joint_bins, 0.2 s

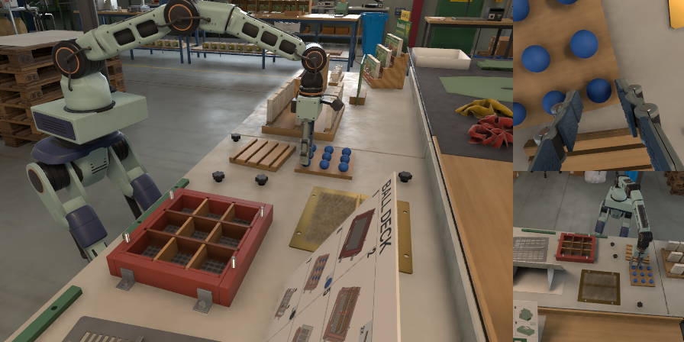R joints -19 65 9 48 -9 68 13, 653 259 51, -1 0 -100, 22 -97 0, 43. Torso joints 338. Base. Camera 1030 -649 500, -46 76 -46, 85 52 0

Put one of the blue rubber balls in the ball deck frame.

128 130 128 128 128 126 128 79 128 128 128 128
